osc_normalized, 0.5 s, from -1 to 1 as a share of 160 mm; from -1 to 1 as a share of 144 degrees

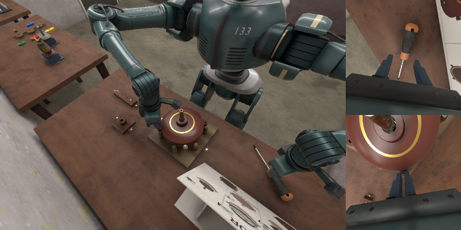R 423 -65 102, 1 -1 -100, 71 71 0, 8. L 300 362 76, -10 6 -99, 81 -58 -12, 50. Base. Camera 604 220 623, -39 -41 -82, -64 77 -8

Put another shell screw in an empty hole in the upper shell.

[0.000, -0.001, -0.022, 0.000, 0.000, 0.000, 1.00, 0.000, 0.000, 0.000, 0.000, 0.000, 0.000, 0.09, 0.000, 0.000, 0.000]
